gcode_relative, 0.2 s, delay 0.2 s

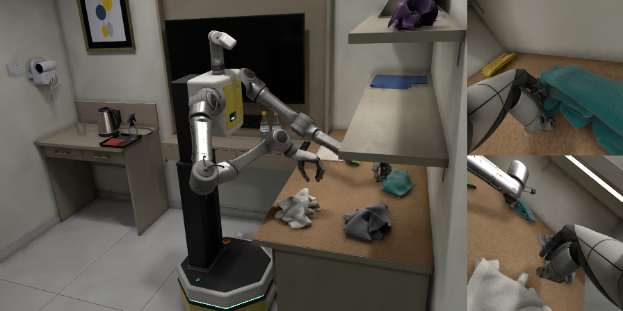R 550 -226 153, 16 6 -99, 93 33 17, 22, tips 15 32 134, 25 70 135, 7 70 136, -11 70 131. L 812 150 17, 19 -7 -98, -50 -87 -4, 50, tips 13 -17 134, 25 -84 135, 6 -84 135, -11 -84 131. Base. Camera 883 -1788 887, -37 85 -36, 92 38 -7

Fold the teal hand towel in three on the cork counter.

T1 G91 G1 X0.0 Y0.0 Z0.0 A0.0 B0.0 C0.0 S22.0
T2 G91 G1 X1.6 Y-0.5 Z0.0 A-0.1 B0.2 C-0.2 S30.0
T2 M100 (thumb) 0.0 -0.9 0.0
T2 M100 (index) 0.1 2.2 0.2
T2 M100 (middle) 0.0 3.5 0.0
T2 M100 (ring) 0.0 3.6 0.0
